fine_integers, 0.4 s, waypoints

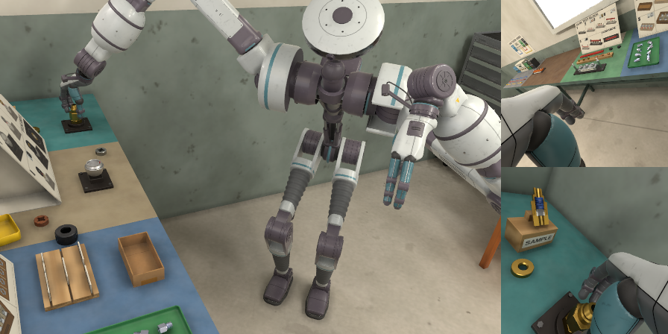R 297 -928 867, -1 0 -100, -41 -91 0, 52, tips 20 22 153, 34 93 154, 9 95 154. L 619 256 1081, 0 0 -100, -100 0 0, 119, tips 21 14 152, 30 -130 154, 6 -130 154. Base. Camera 1646 208 1675, -82 -25 -52, -34 94 8
29708,-92758,86679,30711,-6533,-78,5202,2039,2161,15291,3378,9308,15430,894,9499,15394,61871,25609,108057,22210,-22200,1,11900,2135,1352,15193,2994,-12960,15360,581,-13011,15448,0,0,0

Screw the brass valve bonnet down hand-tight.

29741,-92736,86589,30800,6202,71,5125,2055,2159,15294,3378,9297,15426,894,9392,15395,61904,25586,108052,22227,-22202,-6,11900,2135,1352,15193,2994,-12960,15360,581,-13011,15448,3,-10,0
